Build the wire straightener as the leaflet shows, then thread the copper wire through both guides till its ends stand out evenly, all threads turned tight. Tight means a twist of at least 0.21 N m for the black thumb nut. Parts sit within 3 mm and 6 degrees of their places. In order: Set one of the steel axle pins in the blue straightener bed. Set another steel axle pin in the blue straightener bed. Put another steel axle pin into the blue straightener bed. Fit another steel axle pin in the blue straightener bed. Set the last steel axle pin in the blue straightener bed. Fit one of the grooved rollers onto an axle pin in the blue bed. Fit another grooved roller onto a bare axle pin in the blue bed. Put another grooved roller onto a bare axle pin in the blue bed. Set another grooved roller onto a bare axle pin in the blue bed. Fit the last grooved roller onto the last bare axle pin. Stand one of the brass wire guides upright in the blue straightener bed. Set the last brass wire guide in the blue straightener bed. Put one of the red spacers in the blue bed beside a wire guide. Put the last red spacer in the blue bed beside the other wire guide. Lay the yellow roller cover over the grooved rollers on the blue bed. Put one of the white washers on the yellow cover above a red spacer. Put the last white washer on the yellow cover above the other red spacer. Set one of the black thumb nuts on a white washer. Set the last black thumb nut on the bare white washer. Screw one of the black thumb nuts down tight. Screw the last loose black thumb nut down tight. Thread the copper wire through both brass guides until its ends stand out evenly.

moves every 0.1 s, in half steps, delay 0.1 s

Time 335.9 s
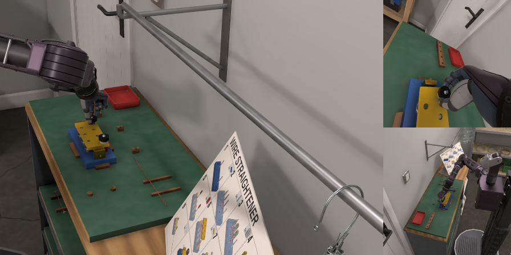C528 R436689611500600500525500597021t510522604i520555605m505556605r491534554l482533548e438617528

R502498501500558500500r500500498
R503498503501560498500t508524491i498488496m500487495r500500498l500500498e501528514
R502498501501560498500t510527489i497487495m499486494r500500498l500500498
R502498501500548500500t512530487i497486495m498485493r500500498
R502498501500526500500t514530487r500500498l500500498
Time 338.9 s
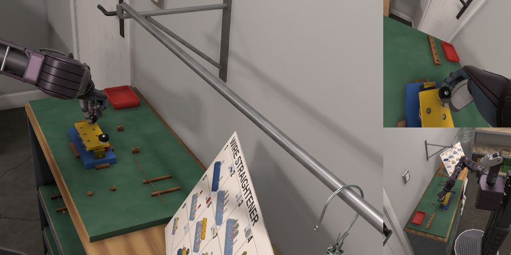C528 R436689611500600500546500589018t506523603i521553605m503554605r492534551l482533546e437623528

R500498500501528498500t512525491i497486495m501488494r500500498l500500498
Rt513523493i497488496m501490496r500500498l500501498
Rt513521493
Rt514520494i497489496m500490496r500501499
Rt514519494m500491496l500501499
Rr499501499
Rt515519494r499501499
Rt515520494i497488496m499490496
Rt515522493i497487496m499489496r500501499
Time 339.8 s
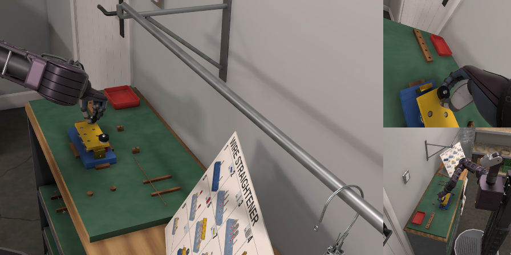C528 R436689611500600500556499583019t508522604i521554606m506554605r492536547l482535542e437625528

Rt515522492
Rt516523492
Rt516522493
Rt511518495i497489497m499492497
R494500500500500500500t505507499i499496499m500497499
R494500500500498500500t500499500i500501500m500501500
R496500499499496502500t500497500i500503500m500503500
R497498500497492500500t501495500i500505500m500504500
R496500502498472499500t504494500i499508499m500506499r500500501l500500502
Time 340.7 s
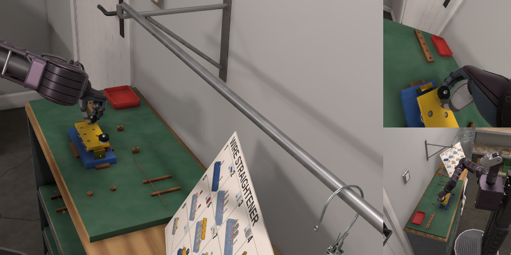C528 R436689611500600500554500584024t507520604i521557606m506557605r492536547l482535542e437624528

R495500503500450500500t506505501i499497500m500500499r500498509l500498508
R496498502500458500500t505506501i499494500m499500500
R499498502i500495500m500501501
R499500502500498500500t501503499i500498499m500500501
R499500502500502500500t502515496i499493498m500494498r500500499l501500499
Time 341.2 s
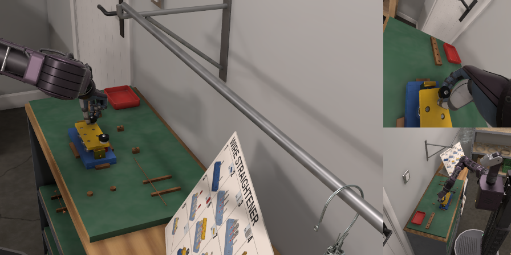C528 R435689611500600500531500595026t512520605i520557606m505560606r492534555l482533550e437621527

R499498502500504500500t503527490i498487496m499487495r500500497l501500498
R499498502500506500500t504534485i498483494m499485493
R499498502500522500500t504532486m500487495l501500498
R500498503500542500500t505530488r500500498l500500498e501518508
R500498503501556498500t506528489m500488496r500500498
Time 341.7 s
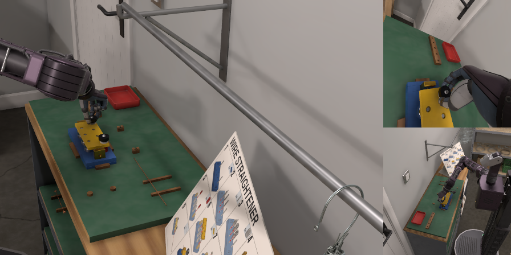C528 R435689611500600500541500591020t510523604i521555605m505557604r492534553l483533548e437623527

R502498504501560498500t507525491i496487496m499489496r500500498l500500498
R503498503500560500500t510528489i496487495m499488495r500500498
R506498500498558499500t510530488m499487495r500500498l500501498
R505498497498542499500m499486494r500500498
Rt509528488i498489496r500501498l500501498
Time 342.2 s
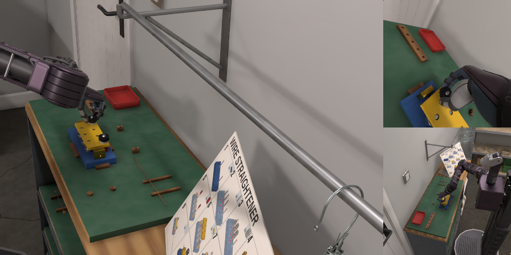C528 R435689612500600500578500562019t509523604i520552604m506558605r492534550l482534545e438630534

hold
hold
Rt506516495i498494498m499491497
Rt500501500i499499500m500499500l500500501
Rt500498500i500502500m500502500r500499501
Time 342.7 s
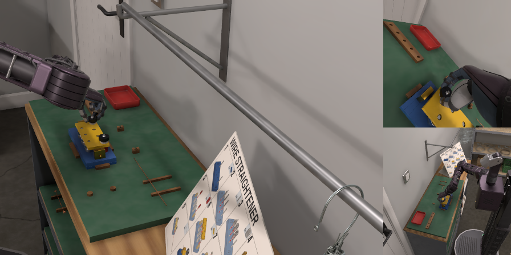C528 R435689612500600500581500559020t508523604i521552605m506559605r492534548l482534544e438630534

Rt500496500i500504500m500504500
Rt501492500i500509500m500508500r500500502l500500501
Rt503492500i500509500m500506500r500500502l500500502
Rt503494500i499509500m499501500r500501504l501499504
Rt503498500i499504500r500500503
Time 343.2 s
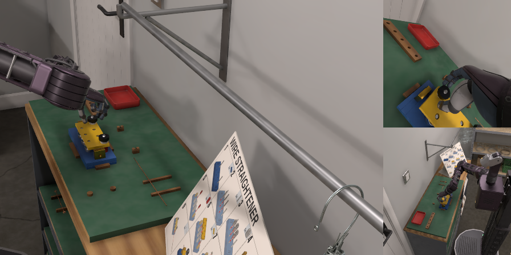C528 R436689611500600500581500558038t511514604i521564605m506566605r492534551l482534546e438630534

Rt502501500i499501500r500500503
Ri499499500l500499502
Rr500500502l500500501
Rl500500501
Rl500500501
Rr500500501
hold
R499500502
R500500503
hold
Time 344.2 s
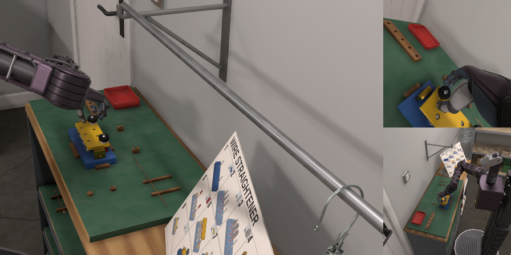C528 R436689611500600500581500558037t512515604i520564605m505564605r492534555l482533550e438630534

hold
hold
R497500500500454500500t500503500i500499500m500498500e497472470
R497500500500410500500t501512498i500494499m500494498r500500499l500500499
R497498497500388500500t501505500i500498500m500497499r499500500
R496498499502390501500t500500501m500498500l501500500e503434481
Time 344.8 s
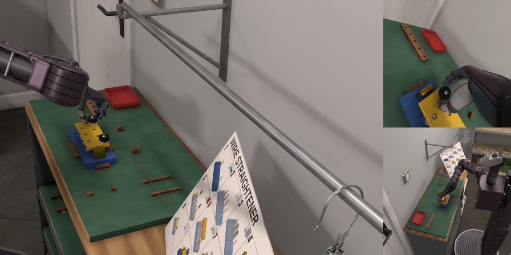C528 R436689611500600499545501589026t513521603i520561605m505560604r492534555l482533550e437623528

R500496503503426500500t499495501i500492501m500497501l500500501
Rt500507499i500497500m500497500l501500500
Rt502522494i499490498m500490497r500500498l500500498
R498498499500502500500t504535486i498486495m499485494
Ri498485495r500500497
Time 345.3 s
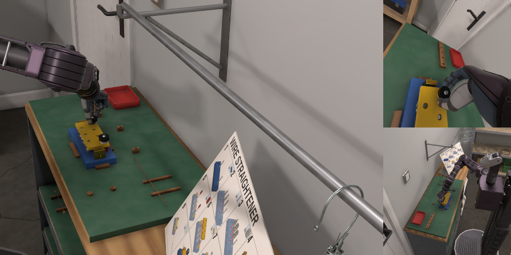C528 R436689611500600500514500599022t513523604i520557605m505557604r491534554l482533549e438616528

R497498503500504500500t503531487i498484495m500484494l501500498
R497500503500522500500r500500498
R499500502500542500500r500500498l501501498
R499498502500556500500r500500498l500500498
R502498501500560500500t506530487i498486495m499486494r500500498
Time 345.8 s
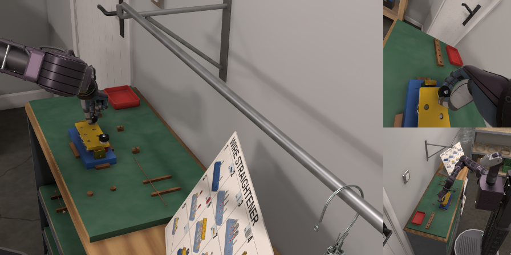C528 R436689611500600500532500595021t510523604i520556605m506557605r491534551l482533546e437622527

R503498503500560500500t509530487m498485493r500500498l500500498
R504498501501560498500t511531486m498484493r500501498e504524522
R502498501501542498500t513530487m499485494r500501498
Rl500501499
R502498501498506499500t516530487r500501499
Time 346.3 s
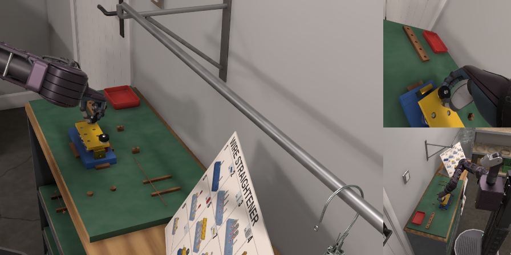C528 R436689611500600501569499572019t504524603i521554604m505556605r492534548l482534544e438627530

hold
Rt518529488i497489496m499486494r500501499l500501499
R500498500500500500500t512518495i498493498m499491497
R500498500499498502500t502503500i500499500m500498500r500499500l500499500
R502498501499496502500t499498500i500502500m500502500r500499501l500499501
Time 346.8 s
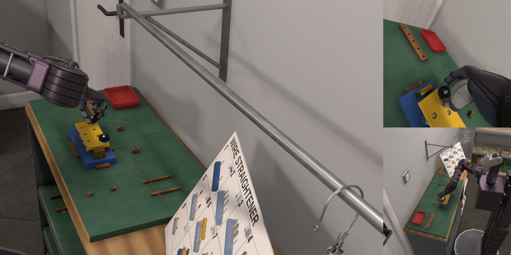C528 R436689611500600501569499572020t505523604i521555605m506557605r492535547l481535543e438627530

R500500500498496499500t500497500i500504500m500504500
R497500500500480500500t501493500i500506500m500506500r500500501l500500501
R495500503499440502500t505494500i499507500m500504500r500500502l500500501
R495500503499410502500t506496500i499504500r500501504l501499504
R496500502500406500500t506500500i499501500r500500504e507438492
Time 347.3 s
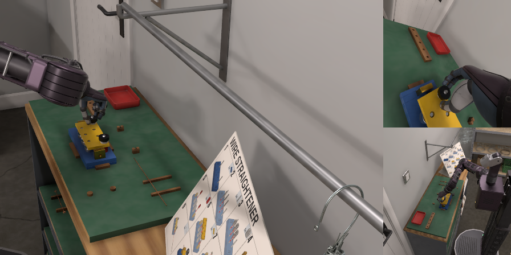C528 R436689611500600499547501588033t507516604i521562605m506562605r492534549l481534544e437622527

R497498500502414501500
R502496501503438500500t503510501i499490501m500496501r500499504l500500503
R503496503501470498500
Rt501504500i500496500m500495500
R497500500500500500500t500498499i500499499m500494499
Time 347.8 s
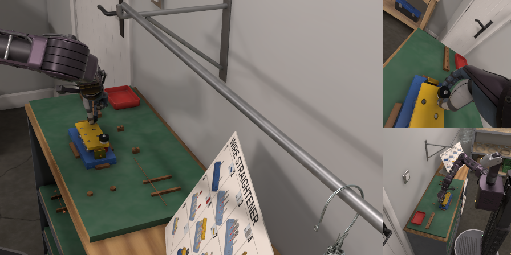C528 R436689611500600500497500600025t513520605i520557606m506559606r492534555l482533549e439611531

R497500500500502500500t501508498i499493498m499496498
R497500500500504500500t502521494i498486497m499491497r500500498l501500499
R497500500500516500500t503527491i498484496m499489496l501500498
R497500500500536500500i498486496r500500497
R499500502500552500500l501500498
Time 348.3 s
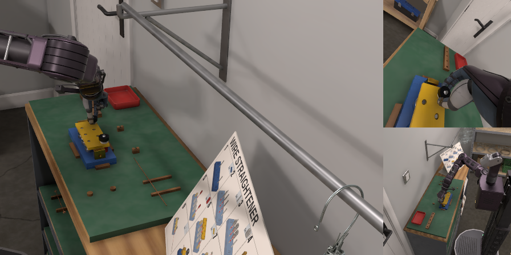C528 R436689611500600500504500600021t511522604i520554606m505557605r492534554l482533548e439615529

R502500501500558500500t506528490i498485495m500487495r500500498l500500498
R504500501498560499500t508530488i497484494m500485493r500500498
R504500501498562499500t510531487r500500498l500500498
R504498501501548498500t512528489m499487494r500500498e501520511
R500498500503526500500t512523492i497487495m498491496r500500498l500501498
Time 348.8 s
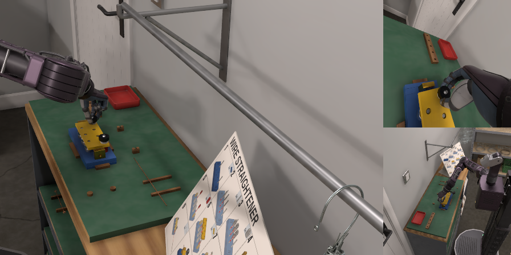C528 R436689611500600500551500586019t506523604i521554606m506555604r492533551l482533546e437624528

R499498502t514524492r500500498
Rt514522492m499492497r500501498l500501498
Rt515521493
Rt511516496i497490497m500495498
Rt504506499i499497499m500498499l500500501
Rt499499500i500501500m500501500r500499501
Rt500497500i500503500m500503500
Rt500495500i500505500m500505500
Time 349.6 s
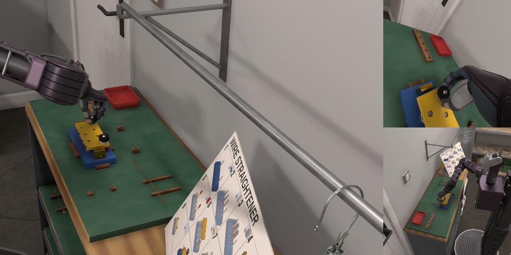C528 R437689611500600501556499583022t505521604i522555606m505556604r492534549l482534544e437624528

Rt504491500i500511499m500510500r500500502l500500501
Rt506493501i499508500m500506501r500501504
Rt505497501i499504500l501498503
Rt504500500r500500503
Ri499499500l500499503
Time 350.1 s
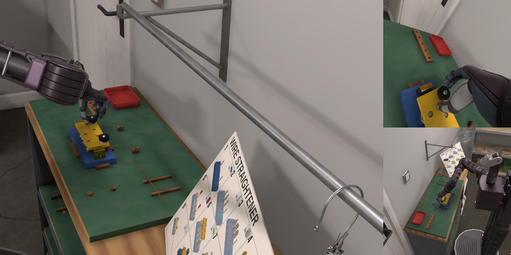C528 R436689611500600501557499582038t511513605i521565605m505564605r492534553l482533546e437624528

Rr499500502
hold
Rl500500502
Rr500500501
R499492502
R499482502
R497472500498500499500
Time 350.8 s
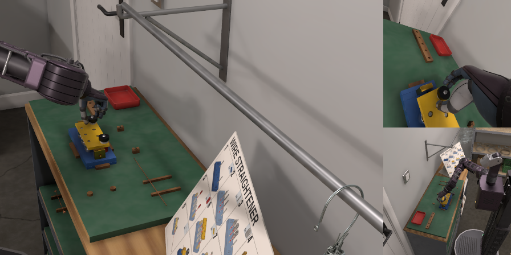C528 R437687611500600501557499582037t512514604i520564605m505564605r491534555l482533550e437624528

R497468500
R497474500
hold
R499496502
hold
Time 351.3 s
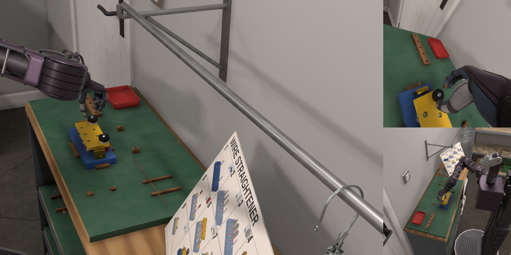C528 R436683611500600500557500582037t512514604i520564605m505564605r491534555l482533550e437621527

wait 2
Rt500498501i499504501m500496498
Rt500490501i497512501m499485490
Rt500482501i496520500m499475474
Rt500479498i494519498m500477466
Rt500484498i495513497m501487471
Ri497506498
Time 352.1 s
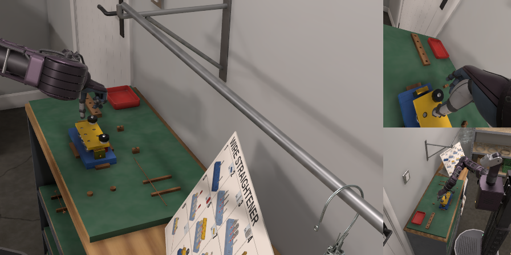C528 R436683611501600500557500582054t512495605i515585605m504538576r491534555l482533550e438621528

Rm501499493
Rm500500496
R500498500t500506501i499494501m500501497
R504492493500502500500t501511499i500488496
R512486484500504500500t501514493m500500499
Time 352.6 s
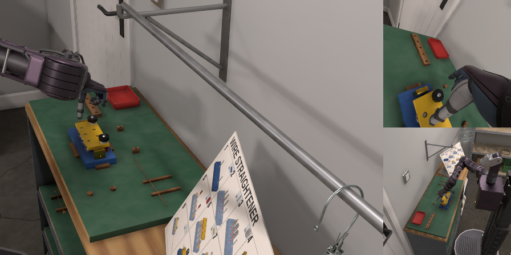C528 R437683611500600500557500582055t512493604i513585605m505537563r491534555l482533550e437621527

R523488467500508500500t500513488i500488487
R534494452500512500500t500510488i500490489
R541498440500514500500t500511492i500490492
R544500437499516502500t501511496i501490497
R546500434500516500500i502488500
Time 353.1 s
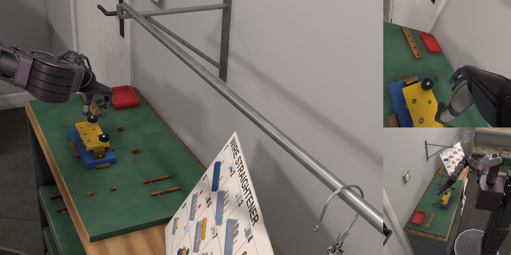C528 R444681600500600500564500577026t513512591i513566591m505536563r491534555l482533550e431618515

R546500434500516500500t501510499i501488500
R548500433500516500500t501507500i501495500
R548498433500518500500i500495500e469484462
R546498434498518499500t500504500
R546498434498516499500t499496499i500496499
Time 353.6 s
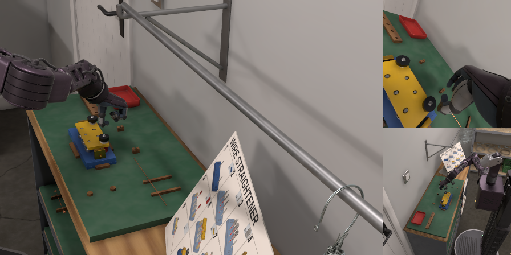C528 R457681583500600501574500567008t515524591i515554592m505536562r491534555l482533550e423615504

R548500433500516500500t500504498i502490496m500500498r500500498l501500498
R549500434500516500500t500502500i500499500m500501500r501500500l501500500
R548500436500516500500t501502501i500502501r500500501
R546500434498516499500t500500501i499504502m500500501r500500501l500500501
R546498434498516499500t500501501i499502501
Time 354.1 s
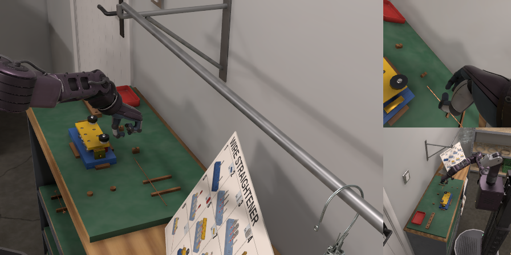C528 R469681566500600501583500556005t515526590i515551591m505537562r492534555l483533550e417614498

R548500433499516502500t500501500
R548510436500516500500i500501500
R548526436500518500500
R544548437498516499500
R540566445498514499500
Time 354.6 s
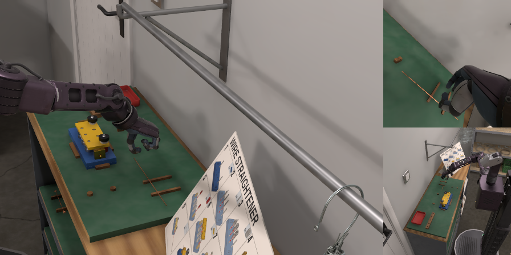C528 R481684550499600501590500544005t515527591i515552592m505537562r492534556l482533550e416615497

R530560460498510499500
R518544476500506500500
R508522488
R501510496
R499502502
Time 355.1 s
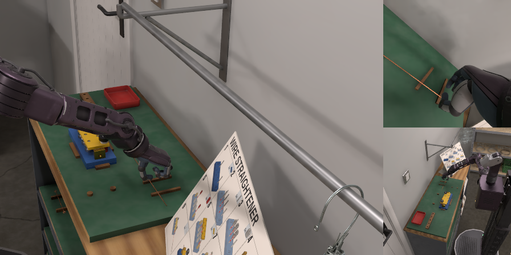C528 R487696541499600500593501538005t515527591i515552592m505537562r492534556l482533550e419617500

hold
hold
hold
R496508507
R494516513
R494520516498500499500
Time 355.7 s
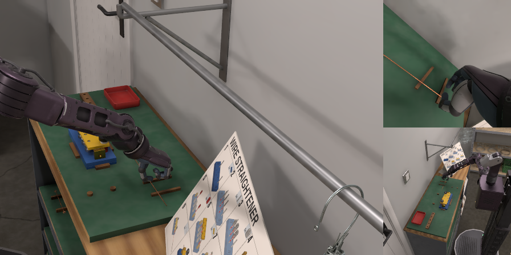C528 R487698542499600500593501538005t515527591i515552592m505537562r492534556l482533550e419618500

R495520515
R496524510
R496530505e512506513
R499524502
R500514500
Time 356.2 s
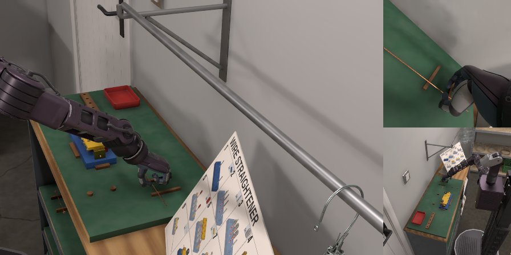C528 R486704544500600500593500538005t515527591i515552592m505537562r492534556l482533550e422620503

hold
hold
hold
hold
Rt500505500i500495500
hold
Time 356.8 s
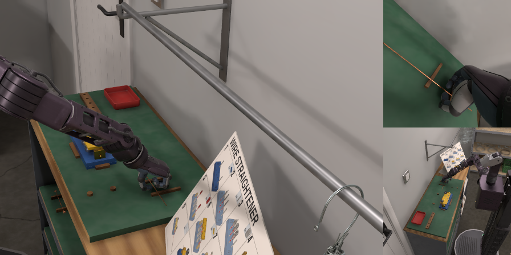C528 R486705544500600500593500538002t515529591i515550592m505536562r492534556l482533550e422620504

Ri501495500
Rt500503500i501495500
Rt500502500i501495500
Rt500503500
Rt500503500
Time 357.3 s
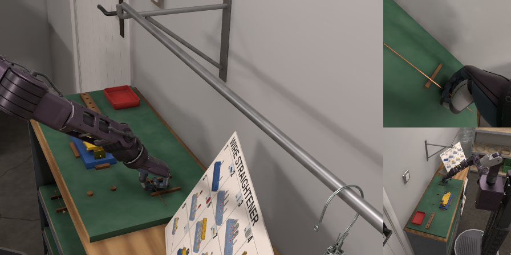C528 R486705544500600500593500538000t515533591i516544592m505536562r492534556l482533550e422620503

Rt500501499i500498499
Rt501503497i501496497m500500499r500500498l500500499
Rm500500498l500500498
Rt501504498i501495497m500500497r500500497
Ri500496498l500501498
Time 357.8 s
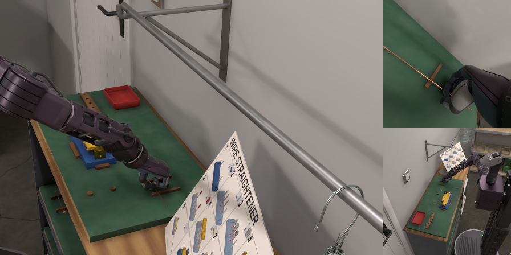C528 R486705544500600500593500538000t515534590i517543591m505536560r492534553l482533548e422620503

Rt500504499m500500498
Rr500501499
R499496502m500500499
R499490502
R499478502
R497464500
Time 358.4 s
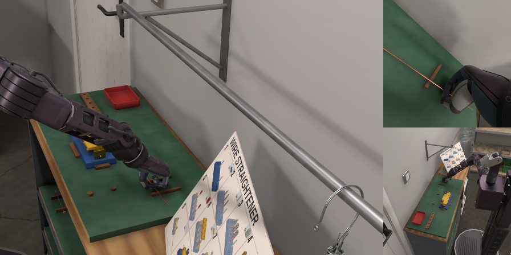C528 R487704544500600500593500538000t514534590i516543592m505536558r492535552l482534547e421619503

R496452502
R496448502
R493462499
R484484491502500501500
R464496477
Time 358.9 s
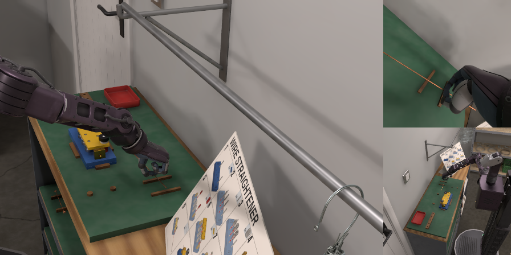C528 R486694544500600500593500538000t514534590i516543592m505536558r492535552l482534547e418616499

R445500463503502503500
R429500451506502502500
R424500450
R438506459503500503500
R459516475503500503500
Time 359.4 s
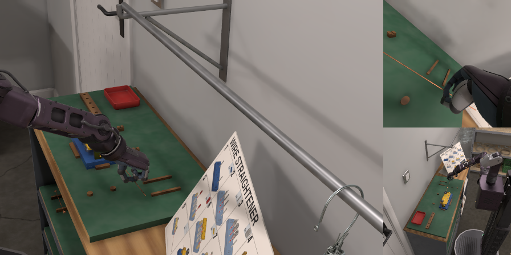C528 R471694533499600503593500537000t514534590i516543592m505536558r492535552l482534547e404613489

R478526489
R491528498
R499520502
R500512503
hold
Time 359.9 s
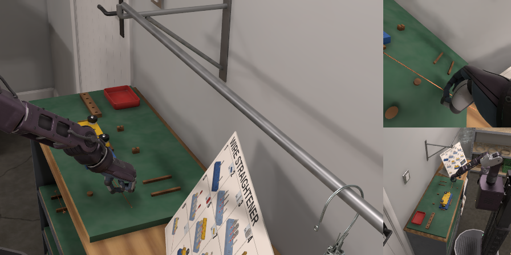C528 R467699531498600504593501537000t514534590i516543592m505536558r492535552l482534547e404614489

hold
hold
R499500504502500501500
R496500507506500502500
R494500510510500504500
